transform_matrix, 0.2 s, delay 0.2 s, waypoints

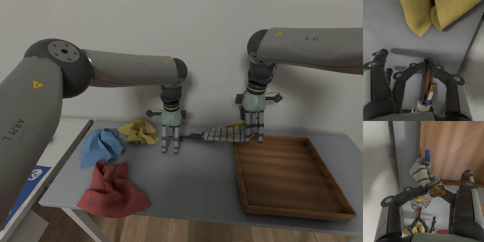R 657 -189 105, -1 0 -100, -99 -17 1, 0, tips 0 -8 129, 23 86 142, 0 9 131, -23 82 143. L 651 89 24, 1 0 -100, 100 -1 1, 2, tips 0 18 144, 23 -79 145, 0 -2 144, -23 -78 145. Base. Camera 140 7 552, 75 7 -66, 9 -100 0
right matrix: 0.169 -0.986 -0.006 0.657 -0.986 -0.168 -0.003 -0.189 0.002 0.006 -1.000 0.105; gripper: 0.000; thumb: 0.000 -0.008 0.129; index: 0.023 0.086 0.142; middle: 0.000 0.009 0.131; ring: -0.023 0.082 0.143
left matrix: 0.012 1.000 0.008 0.651 1.000 -0.012 0.004 0.089 0.004 0.008 -1.000 0.024; gripper: 0.002; thumb: 0.000 0.018 0.144; index: 0.023 -0.079 0.145; middle: 0.000 -0.002 0.144; ring: -0.023 -0.078 0.145
base: 0.000 0.000 0.000

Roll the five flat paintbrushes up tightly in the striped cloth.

right matrix: 0.169 -0.986 -0.006 0.657 -0.986 -0.169 -0.004 -0.201 0.003 0.007 -1.000 0.109; thumb: 0.000 -0.004 0.127; index: 0.023 0.091 0.138; middle: 0.000 0.004 0.128; ring: -0.023 0.083 0.143
left matrix: 0.009 1.000 0.007 0.651 1.000 -0.009 0.006 0.089 0.006 0.006 -1.000 0.024; gripper: 0.000; thumb: 0.000 0.012 0.142; index: 0.023 -0.078 0.145; middle: 0.000 0.004 0.141
